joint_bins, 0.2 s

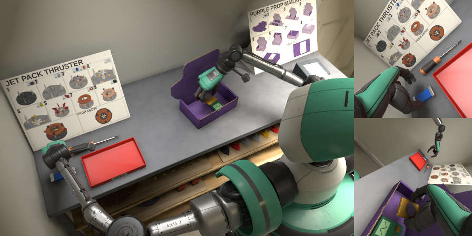R joints 78 22 -60 79 88 -77 -49, 546 19 104, 14 0 -99, -10 99 -2, 44, tips 15 14 124, 24 71 126, 6 76 125, -10 43 56, -22 42 51. L joints 63 89 -57 76 92 -49 -18, 502 630 88, 2 14 -99, -100 1 -2, 49, tips 15 -15 124, 24 -79 126, 6 -79 125, -10 -40 66, -22 -39 60. Torso joints 239. Base. Camera -149 503 1035, 55 -27 -79, -43 -90 1

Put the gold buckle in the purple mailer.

130 122 127 122 131 125 119 79 128 128 128 128 128 128 128 128 128 128 128 128 128 128 128 128 129 128 130 127 128 129 129 128 128 128 128 128 128 128 128 128 128 128 128 128 128 128 128 128 128 128
